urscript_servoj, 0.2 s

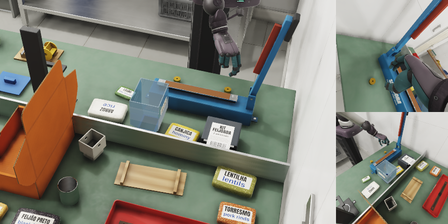R joints 59 52 60 124 39 -16 -96, 509 15 944, 15 1 -99, 88 46 14, 43, tips 15 18 124, 24 76 125, 6 76 125, -10 41 66, -21 39 60. Torso joints 741. Base. Camera 1840 -242 2055, -70 2 -71, 0 100 4
servoj([1.0241, 0.9074, 1.0393, 2.1650, 0.6888, -0.2849, -1.6786])
rq_move(140)
set_thumb([0.015, 0.018, 0.124])
set_index([0.024, 0.076, 0.125])
set_middle([0.006, 0.076, 0.125])
set_ring([-0.010, 0.041, 0.066])
set_little([-0.021, 0.039, 0.060])
set_torso([0.741])
set_base([0.000, 0.000, 0.0000])

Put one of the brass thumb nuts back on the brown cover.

servoj([0.8977, 0.9457, 0.8680, 2.0783, 0.6430, -0.0870, -1.7806])
rq_move(139)
set_thumb([0.015, 0.017, 0.124])
set_index([0.024, 0.077, 0.125])
set_ring([-0.010, 0.041, 0.065])
